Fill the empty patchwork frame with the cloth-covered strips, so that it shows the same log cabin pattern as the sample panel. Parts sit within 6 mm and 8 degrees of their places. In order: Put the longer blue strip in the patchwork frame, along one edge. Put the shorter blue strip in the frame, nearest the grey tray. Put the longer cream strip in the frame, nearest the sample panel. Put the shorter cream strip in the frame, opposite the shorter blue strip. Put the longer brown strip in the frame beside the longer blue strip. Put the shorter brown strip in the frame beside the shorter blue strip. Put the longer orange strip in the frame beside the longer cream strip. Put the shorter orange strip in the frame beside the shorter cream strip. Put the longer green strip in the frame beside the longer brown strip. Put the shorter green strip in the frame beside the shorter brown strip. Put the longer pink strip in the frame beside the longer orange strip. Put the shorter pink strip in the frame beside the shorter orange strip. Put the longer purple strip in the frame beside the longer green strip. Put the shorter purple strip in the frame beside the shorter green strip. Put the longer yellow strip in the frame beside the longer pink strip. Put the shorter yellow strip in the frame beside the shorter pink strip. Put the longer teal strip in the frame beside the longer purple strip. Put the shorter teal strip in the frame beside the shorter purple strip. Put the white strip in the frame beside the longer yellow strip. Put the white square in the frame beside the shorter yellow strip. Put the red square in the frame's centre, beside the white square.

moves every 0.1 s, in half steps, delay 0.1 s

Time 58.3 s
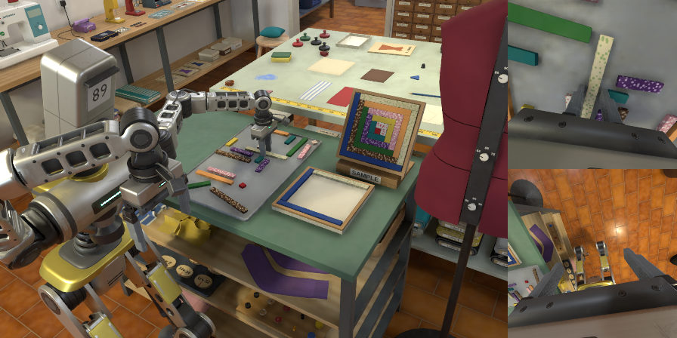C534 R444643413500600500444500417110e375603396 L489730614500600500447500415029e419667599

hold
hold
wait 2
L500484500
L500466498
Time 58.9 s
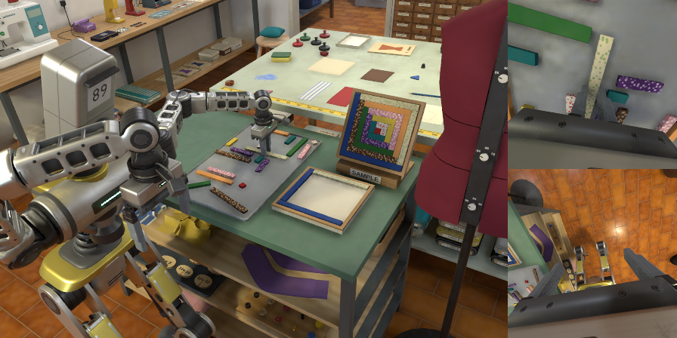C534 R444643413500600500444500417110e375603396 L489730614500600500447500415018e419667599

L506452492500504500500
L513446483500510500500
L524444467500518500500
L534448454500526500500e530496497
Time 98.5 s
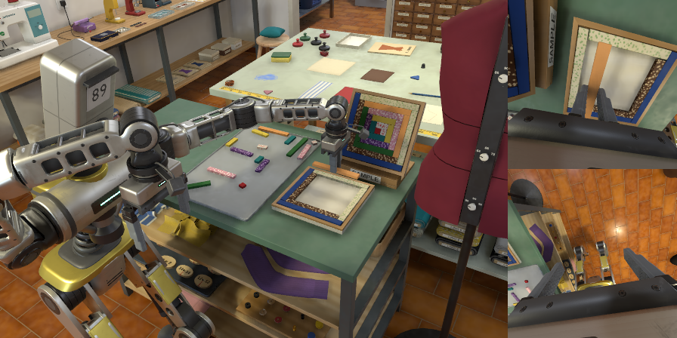C534 R444643414500600500444500417110e375603397 L546712553501600500444501417018e476664568

L513572517511500482500
L506544506501500488500
L498520502
L494510502
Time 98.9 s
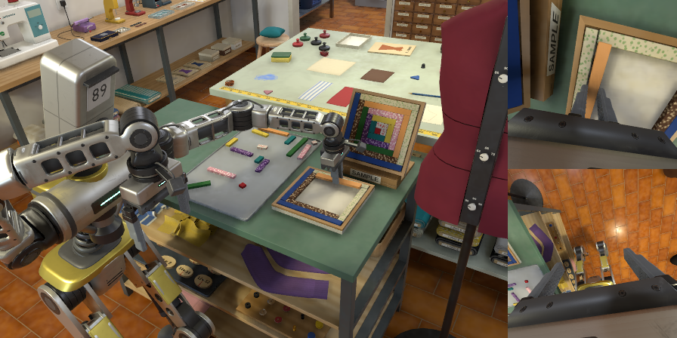C534 R444643414500600500444500417110e375603397 L548724556512599507445512417018e473667572

L496510502504500506500
L500510502508500510500
L502506498506500508500
hold
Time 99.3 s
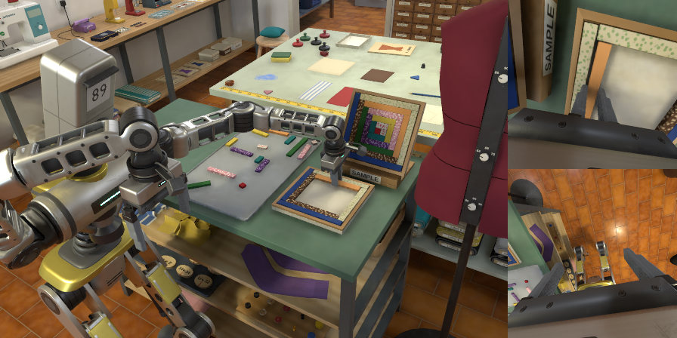C534 R444643414500600500444500417110e375603397 L548726556508599510445512418018e474667571

hold
L500500500500500500511
hold
hold
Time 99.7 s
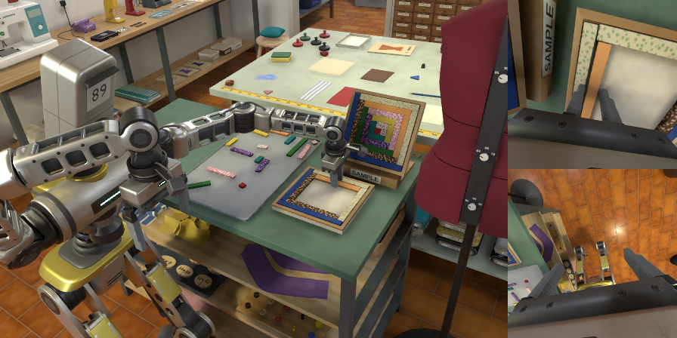C534 R444643414500600500444500417110e375603397 L548726556507599510445512418029e475667570

hold
hold
L504500508
L509500514
hold
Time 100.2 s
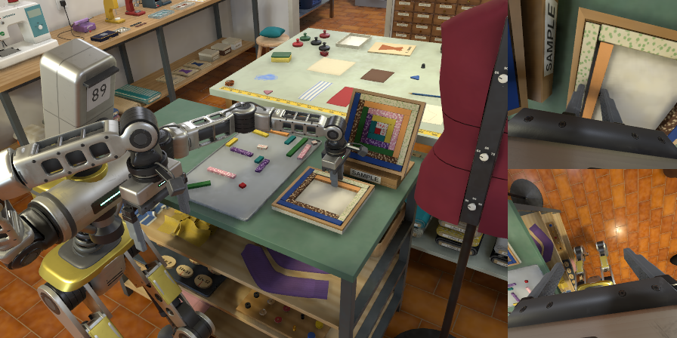C534 R444643414500600500444500417110e375603397 L548726557507599510445512418029e475668570

hold
L500500502
hold
hold
hold
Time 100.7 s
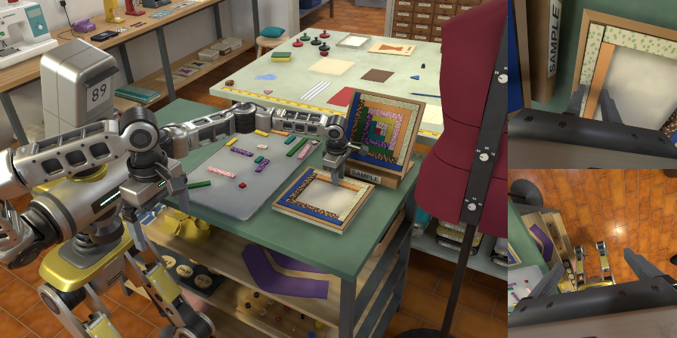C534 R444643414500600500444500417110e375603397 L549726558507599510445512418029e475668569

L498500498
L496496494498500502500
L496482494490500508500
L496466494481500513500
L490454506483500511500
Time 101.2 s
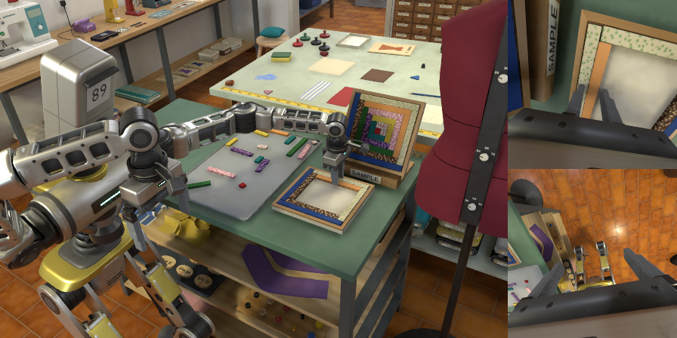C534 R444643414500600500444500417110e375603397 L548724557503600505444506417029e476667569

L483448521
L472450545
L463458560
L454476576
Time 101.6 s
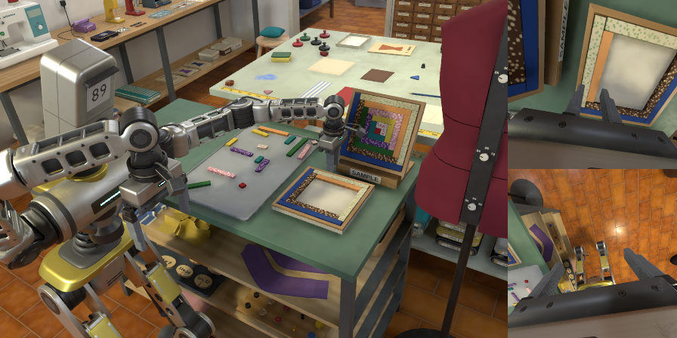C534 R444643414500600500444500417110e375603397 L544714563500600500444500417029e474665571

L448494586
L444502590500498500500
L444504590
L446504590
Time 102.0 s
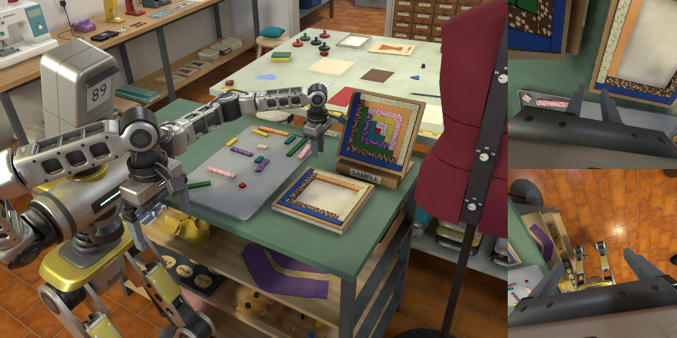C534 R444643414500600500444500417110e375603397 L533712581500600500445500417029e463664583

L446504592
L444502590e450500532
L444502590e453504528
L446502590e457504524
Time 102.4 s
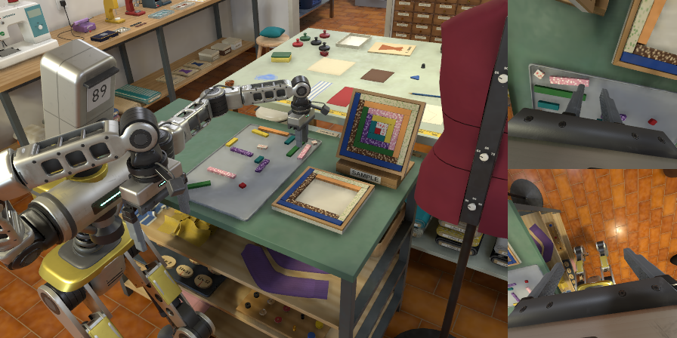C534 R444643414500600500444500417110e375603397 L521713600500600499445500417029e451663591

L446504590
L444504590500498500500
L444504590
L446502590
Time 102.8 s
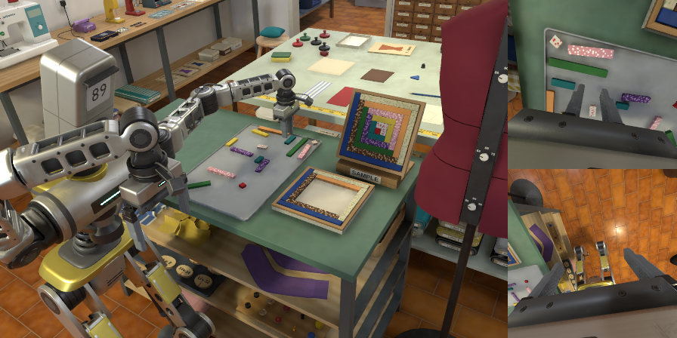C534 R444643414500600500444500417110e375603397 L509713620500600499446500416029e442663595

L446502590
L446502590
L446504588502498500500
L457504574
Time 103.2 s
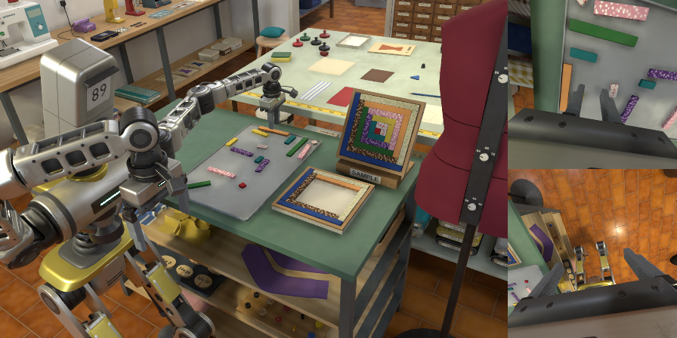C534 R444643414500600500444500417110e375603397 L497714639500600499446500416029e439662596

L467502555
L483500527
L494500510
hold
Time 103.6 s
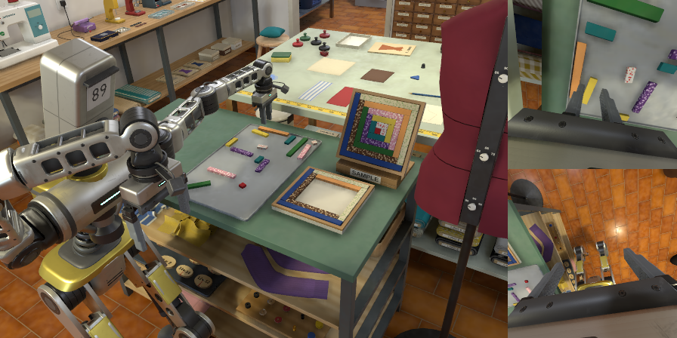C534 R444643414500600500444500417110e375603397 L491714648500600500446500416029e442662595

L502500500
hold
hold
hold
L511518513508500496496
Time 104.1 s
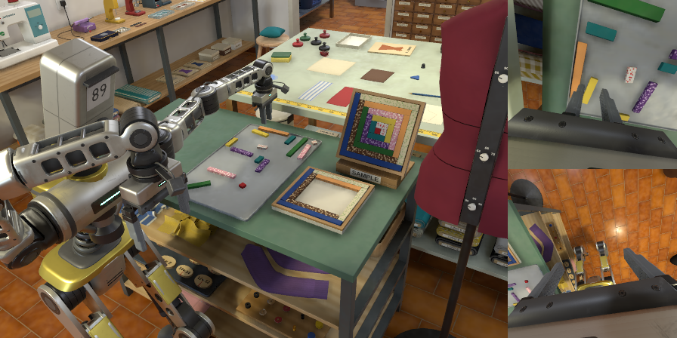C534 R444643414500600500444500417110e375603397 L491714648500600500446500416029e443662594

L525536527516500491500
L531546531519500487500
L527544531519500487500
L517546523512500493500
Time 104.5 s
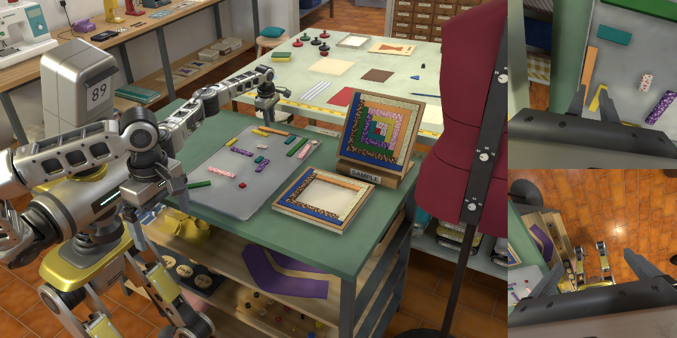C534 R444643414500600500444500417110e375603397 L495721653506599509446511416025e443665594

L509546512
L506532504
L502516502
L500506500
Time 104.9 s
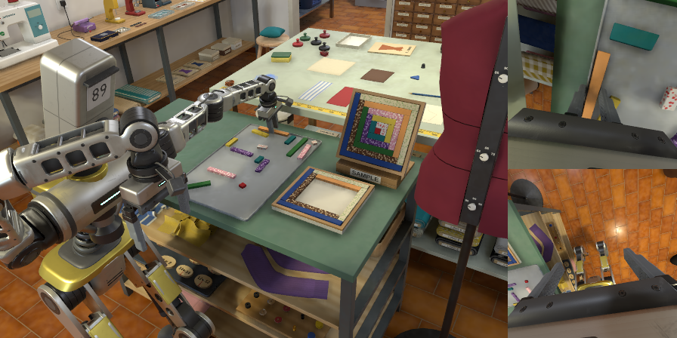C534 R444643414500600500444500417110e375603397 L498730656509599514447517417025e447668593

L500502500500500498500
hold
L500500500500500500475
hold
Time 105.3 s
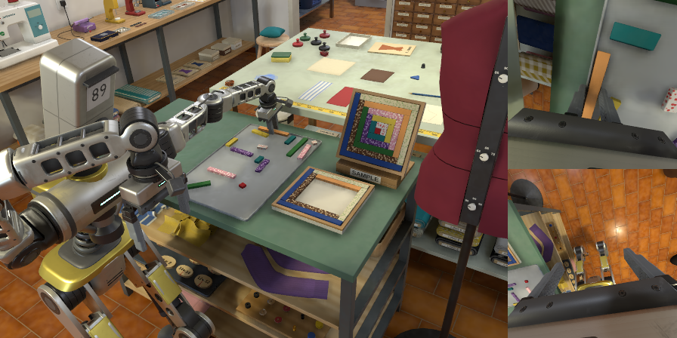C534 R444643414500600500444500417110e375603397 L498730656510598515447518417025e446669593

hold
hold
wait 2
L500502500500500500510
hold
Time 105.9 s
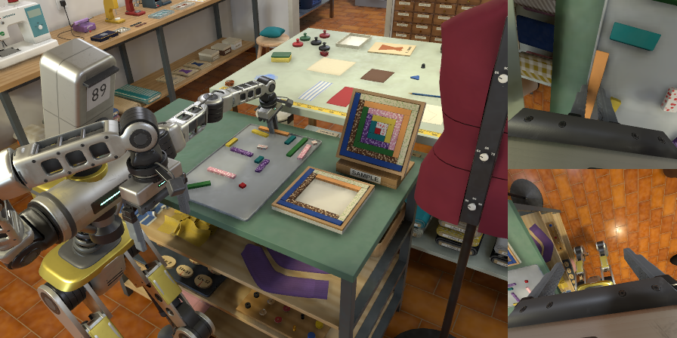C534 R444643414500600500444500417110e375603397 L498730656509598515447517417019e446669593

hold
hold
L500492500
L500480500
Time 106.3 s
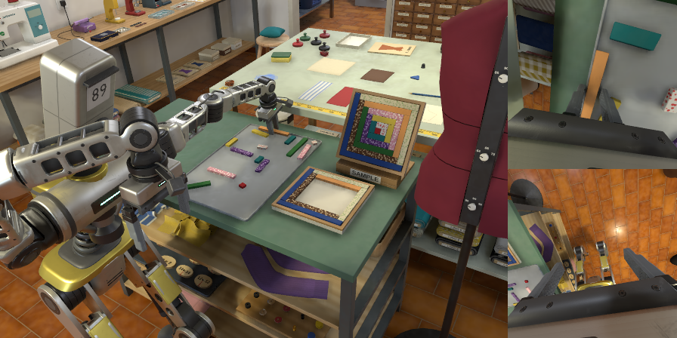C534 R444643414500600500444500417110e375603397 L498730656509598515447517417029e446669593

L496460496
L492436490
L491426488
L494450492
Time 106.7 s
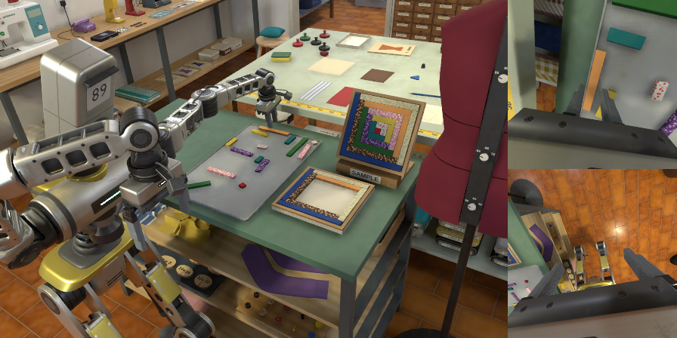C534 R444643414500600500444500417110e375603397 L497720654509598515447517417029e442665595

hold
hold
hold
hold
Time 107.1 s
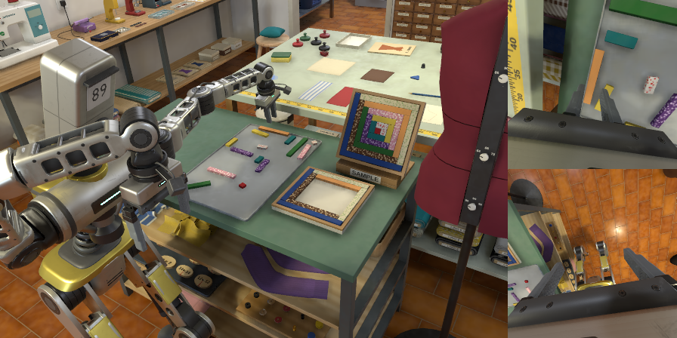C534 R444643414500600500444500417110e375603397 L496716654509598515447517417029e439663596

L502532504500500500497
L504562510
L506566510
L506552508
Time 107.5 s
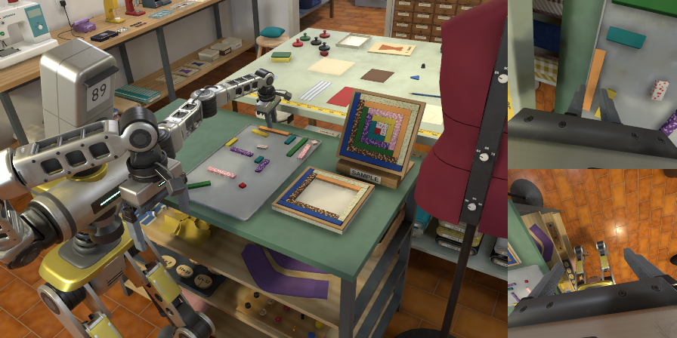C534 R444643414500600500444500417110e375603397 L497724655509599515447517417026e441665595

L502532504
L502516502
hold
L500502500
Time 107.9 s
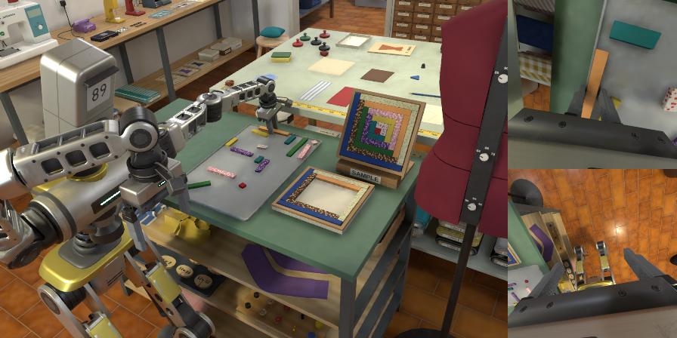C534 R444643414500600500444500417110e375603397 L497730656509598515447517417026e445668593

hold
L498502500500500500474
hold
hold
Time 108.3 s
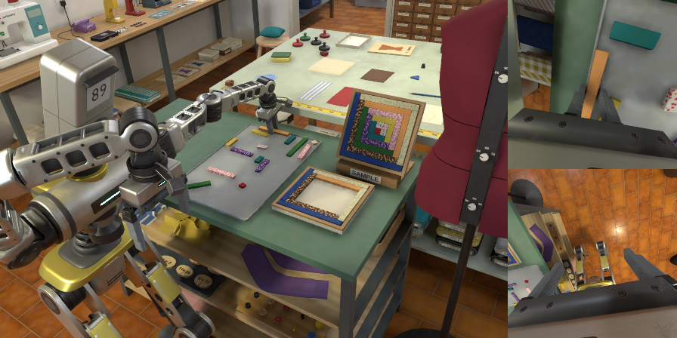C534 R444643414500600500444500417110e375603397 L497730656510598515447518417019e445669593

hold
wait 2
L500490500
L500478498
L499474482
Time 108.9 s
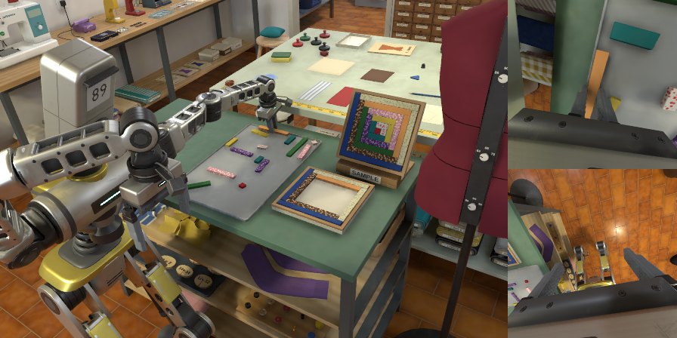C534 R444643414500600500444500417110e375603397 L497729656509598515447517417019e445668594

L500478462
L501484444
L501494432
L499500428
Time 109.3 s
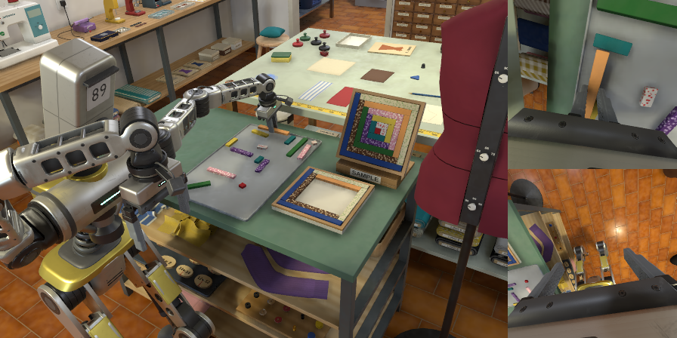C534 R444643414500600500444500417110e375603397 L497724647510598515447518417019e435665597

L499502430
L499512438
L500522450
L501524472
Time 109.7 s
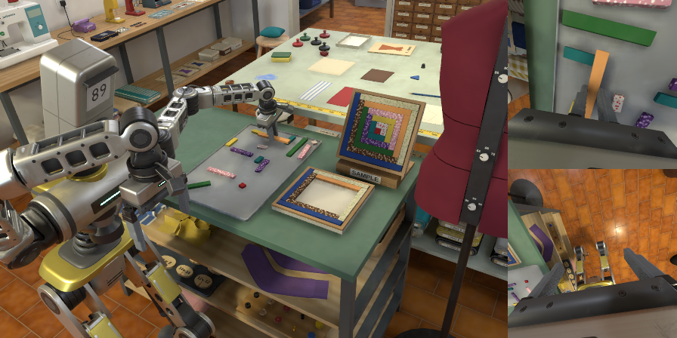C534 R444643414500600500444500417110e375603397 L497726633510598515447518417019e426664599

L500520490
L500514498
L500506500500500500510
L500502502500500500508
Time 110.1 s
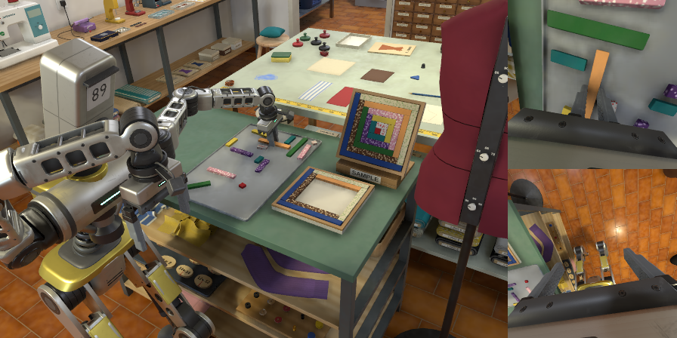C534 R444643414500600500444500417110e375603397 L497730631509598515447517417019e425665599

hold
hold
L500500500498500502500
L500500500492500506500
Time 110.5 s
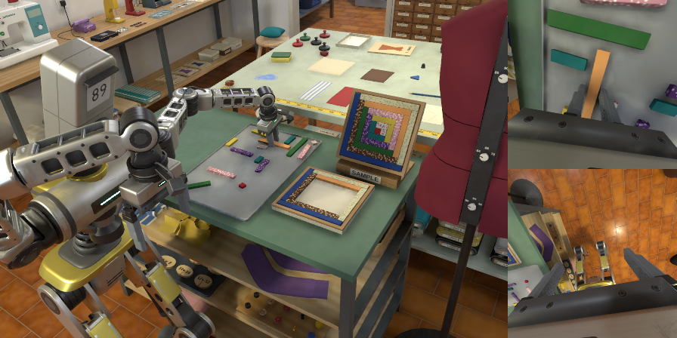C534 R444643414500600500444500417110e375603397 L497730631509598515447517417027e425665599

L500500500484500509500
L500500500481500513500
L500500500481500513500
hold
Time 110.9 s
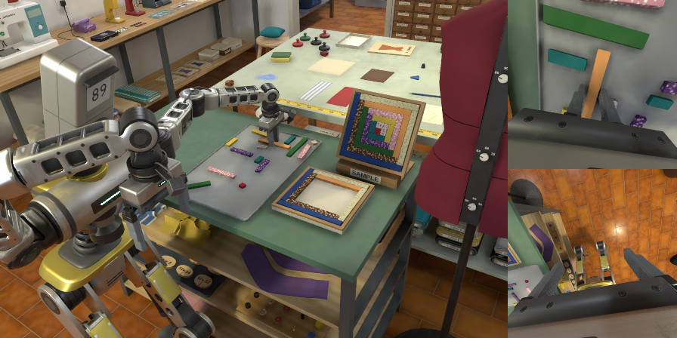C534 R444643414500600500444500417110e375603397 L497730631502600503446504416027e431665598

L500500498496500502500
hold
L500500500500500500473
hold
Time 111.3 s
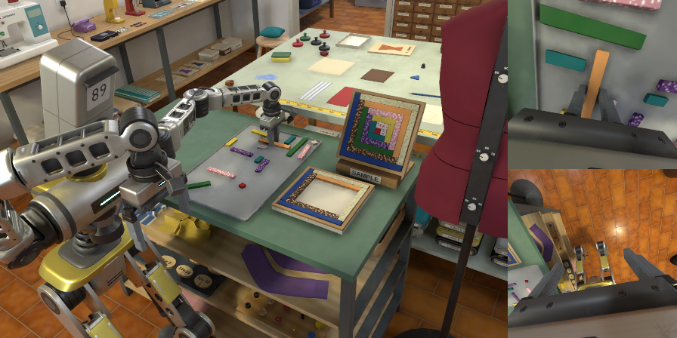C534 R444643414500600500444500417110e375603397 L497730631500600500446500416027e434666597

hold
hold
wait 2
L500484502
L500466500
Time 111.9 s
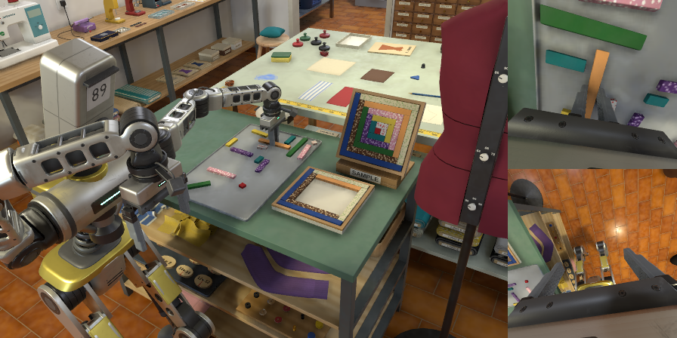C534 R444643414500600500444500417110e375603397 L497730631500600500446500416018e434666597

L504452490500494500500
L511446476500488500500
L522444457500482500500
L531448439500474500500
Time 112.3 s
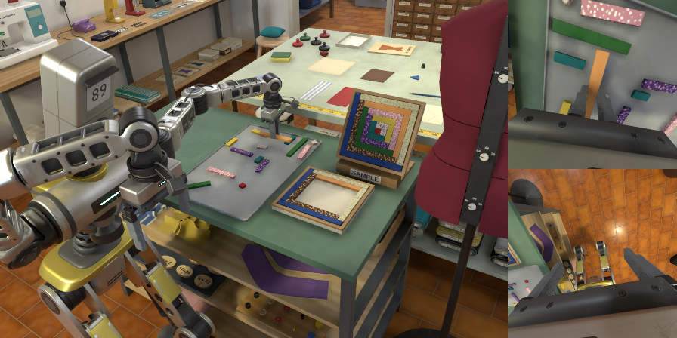C534 R444643414500600500444500417110e375603397 L499719628500600500451500413018e433663598

L539468426500468502500
L542488418500464502500e522504493
L544498414500460500500e528510493
L544498412500460500500
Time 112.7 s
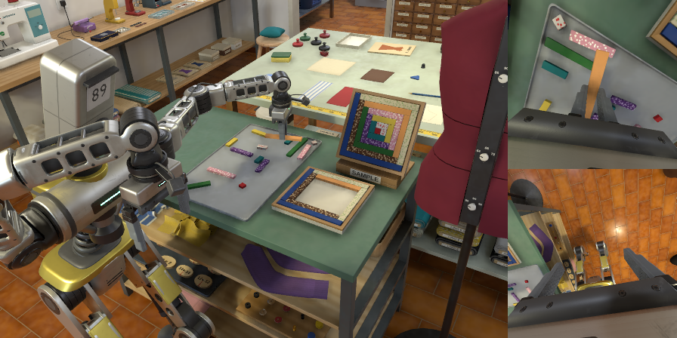C534 R444643414500600500444500417110e375603397 L507713611500600500474500404018e436662597

L546498412498460500500
L544498412498460500500
L544496414500460500500
L544496414500460500500
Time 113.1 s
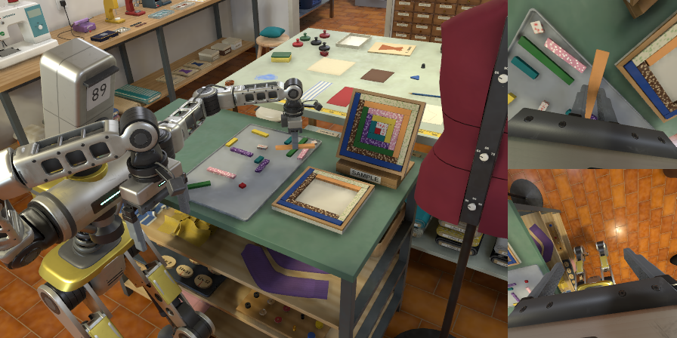C534 R444643414500600500444500417110e375602397 L517713593500600500503500400018e444663594

L546498414500460500500
L546498414500460500500
L544498414500460498500
L544498414498460498500
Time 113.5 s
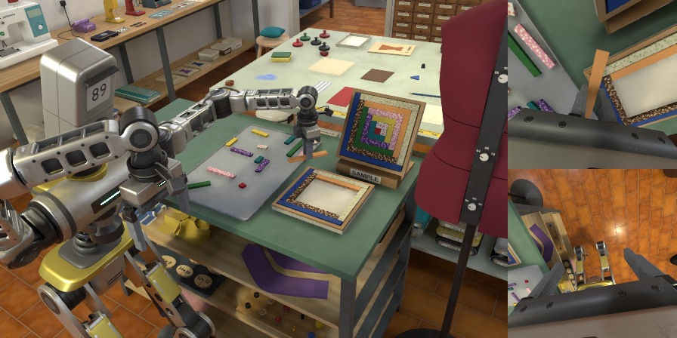C534 R444643414500600500444500417110e375602397 L527712575499600501532501405018e455663588

L544498412498462500500
L544498412500462500500
L544498414500460500500
L544496414500460498500
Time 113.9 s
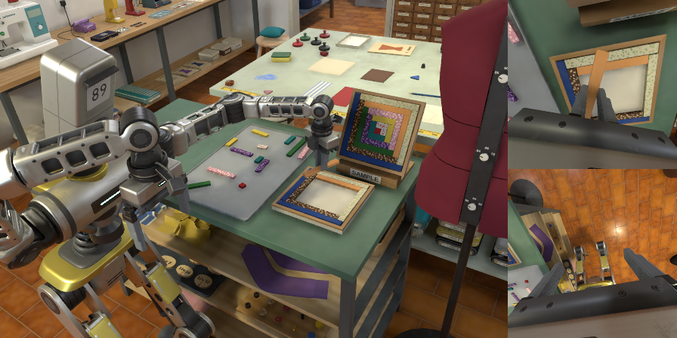C534 R444643414500600500444500417110e375602397 L536712556500600500557500418018e467664579

L546496414500460498500
L544496416500462500500
L537498430500468500500e541494440
L526498447500476498500e528494453
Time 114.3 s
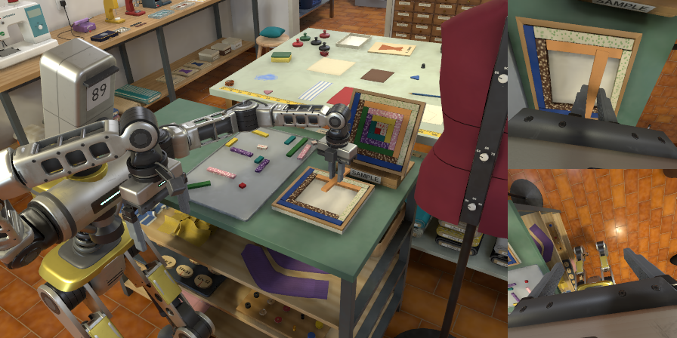C534 R444643414500600500444500417110e375602397 L546711538499600500578501438018e478664565

L513498473500486498500e515496477
L504500490e504500492
Le500500500
hold
hold
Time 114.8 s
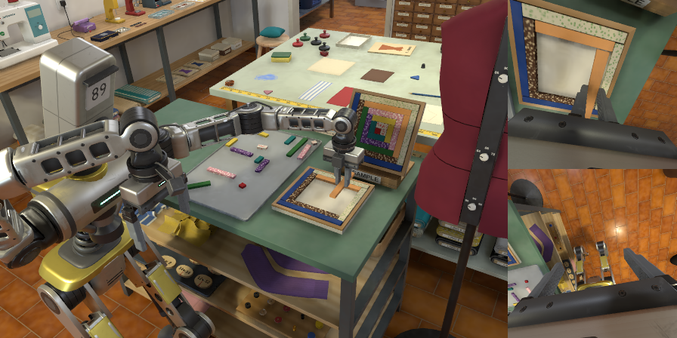C534 R444643414500600500444500417110e375602397 L548711533500600500583500445018e482664559

L514538495495500488500
L527574487493500476500
L521572489497500478500
L506546494503502488500
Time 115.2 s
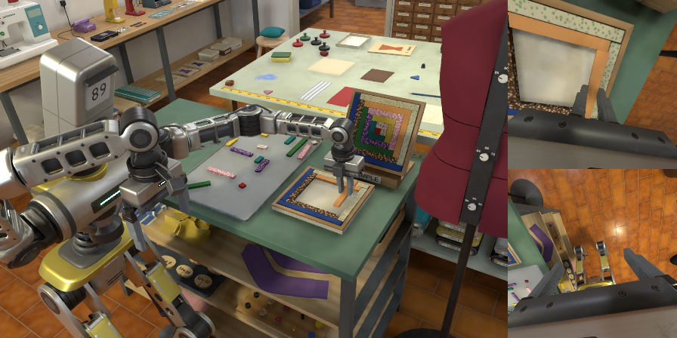C534 R444643414500600500444500417110e375602397 L552721531511599498583490445018e480666561

L498522496504502494500
L496510496500500498500
L498506498494500504500
L500508500488500509500
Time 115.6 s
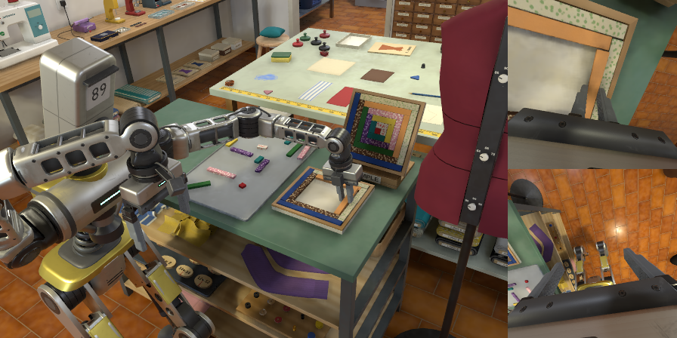C534 R444643414500600500444500417110e375602397 L552725530514599498582487444018e479669563

L500508500
L500504500496500502500
hold
hold
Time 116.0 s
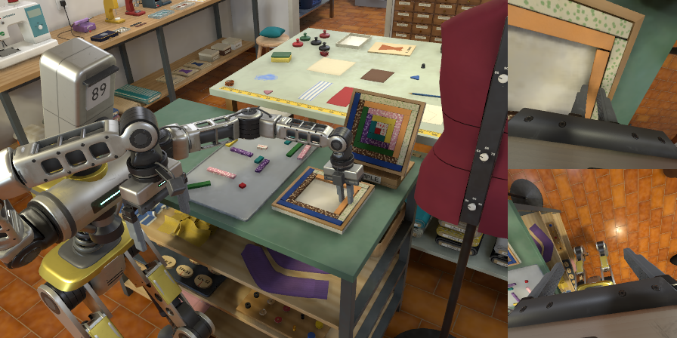C534 R444643414500600500444500417110e375602397 L552726530510599493583487445018e480669562

L500500500500500500511
hold
hold
hold
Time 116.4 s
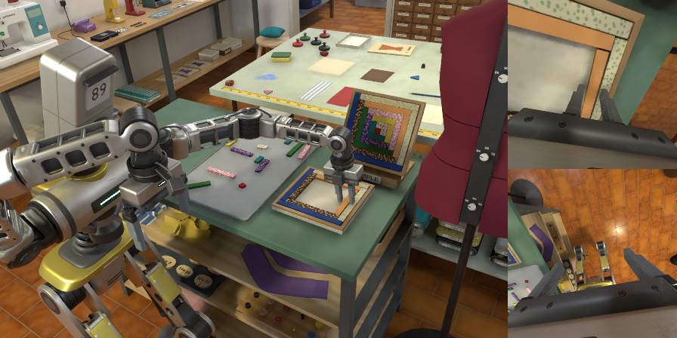C534 R444643414500600500444500417110e375602397 L552726530510599493583487445029e479669562

L502500500
L508500494
L514500491
L510500492
hold
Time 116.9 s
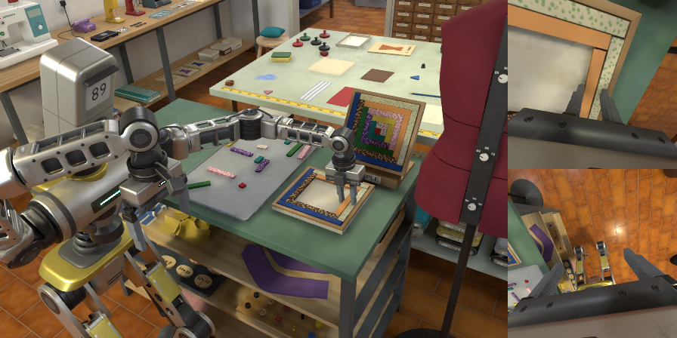C534 R444643414500600500444500417110e375602397 L553727529510599493582488445029e481669560

L502500498500500500500
hold
hold
L500500500
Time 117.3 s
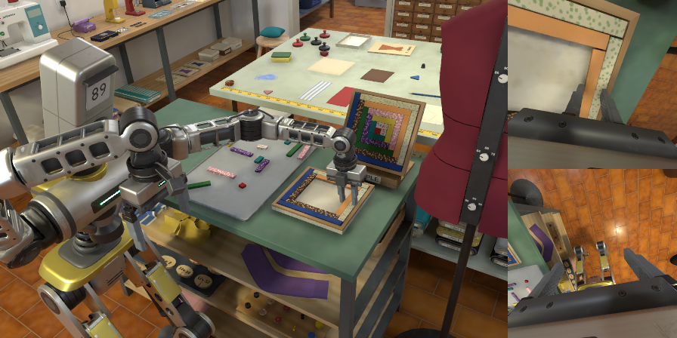C534 R444643414500600500444500417110e375602397 L553727529510599493583488445030e481669559

L498496502500500500500
L496482504508500510500
L492466506513500519500
L489454514511500517500
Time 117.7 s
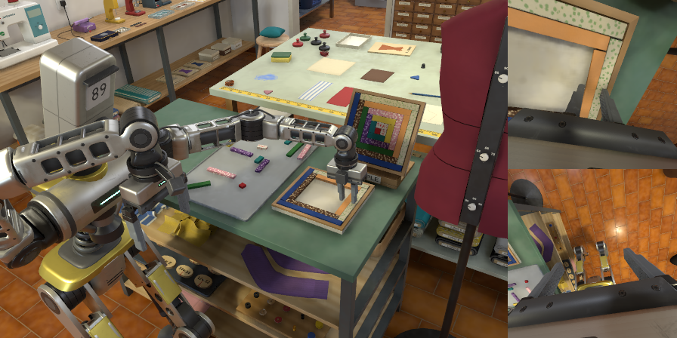C534 R444643414500600500444500417110e375602397 L553724530505600497583494445029e482669558

L489450528e498474508
L484450549
L475456567
L470476583
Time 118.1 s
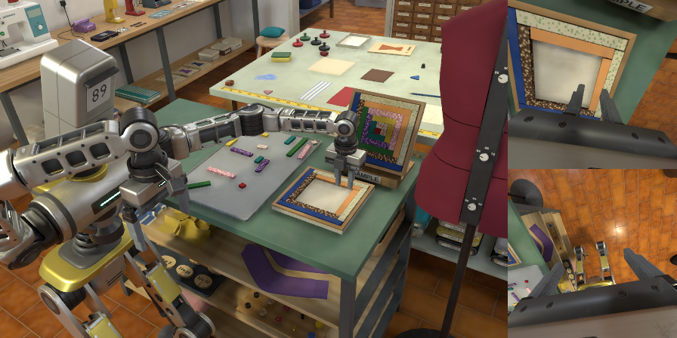C534 R444643414500600500444500417110e375603397 L550714537500600500583500445029e482664558

L468494593
L466504597
L464504596
L464504596
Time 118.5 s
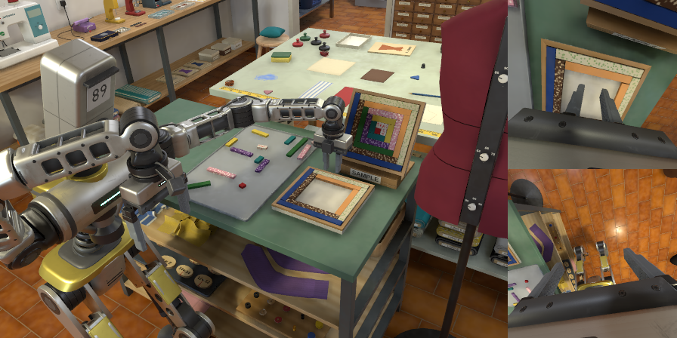C534 R444643414500600500444500417110e375603397 L542712557500600500583500445029e474664571

L465504599
L465502599
L466502597
L464504596
